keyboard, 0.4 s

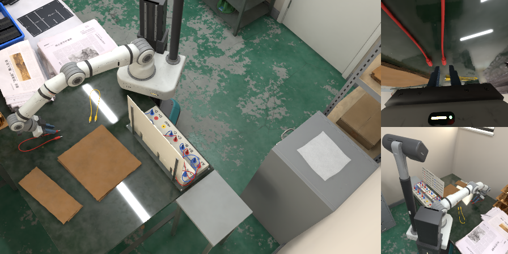R -565 1849 983, 58 76 27, -42 0 91, 23. Base. Camera 1888, 9 87 49, 99 -10 0

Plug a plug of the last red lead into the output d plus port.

> d1 f19
